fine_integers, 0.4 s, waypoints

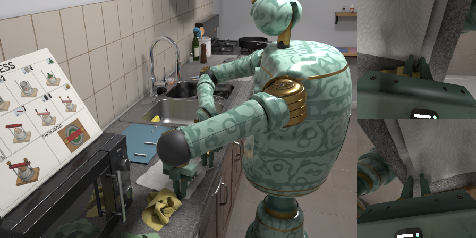R 287 -74 14, 0 1 -100, 95 -32 0, 18. L 356 137 14, 1 0 -100, -95 31 -1, 17. Base. Camera 128 1126 726, 20 -90 -39, -98 -21 -4
28691,-7448,1356,-25502,-18294,-72,1759,35587,13727,1352,-18369,25360,-133,1697,0,0,0

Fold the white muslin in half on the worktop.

28210,-7333,1125,-25501,-18293,-67,2565,35257,13875,1211,-18343,25320,-37,2474,1,-11,-2
